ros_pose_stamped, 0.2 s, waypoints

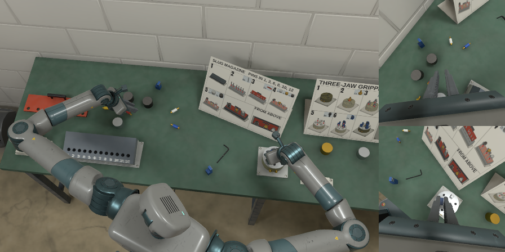R 598 -190 158, 27 32 -91, 77 -64 0, 12. L 533 474 121, 36 -21 -91, -50 -86 0, 19. Base. Camera -92 -252 1846, 35 23 -91, 46 -89 -5
right_pose: {position: {x: 0.5981, y: -0.1901, z: 0.1584}, orientation: {x: -0.885, y: -0.414, z: -0.192, w: 0.089}}
right_gripper: {position: 0.0117}
left_pose: {position: {x: 0.5327, y: 0.4743, z: 0.1213}, orientation: {x: 0.943, y: -0.255, z: 0.208, w: 0.057}}
left_gripper: {position: 0.0193}
base: {forward: 0.0000, left: 0.0000, turn_left: 0.000}

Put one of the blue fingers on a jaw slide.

right_pose: {position: {x: 0.5963, y: -0.1910, z: 0.1484}, orientation: {x: -0.885, y: -0.413, z: -0.193, w: 0.089}}
right_gripper: {position: 0.0000}
left_pose: {position: {x: 0.5324, y: 0.4740, z: 0.1219}, orientation: {x: 0.942, y: -0.258, z: 0.207, w: 0.057}}
base: {forward: 0.0003, left: 0.0001, turn_left: 0.000}
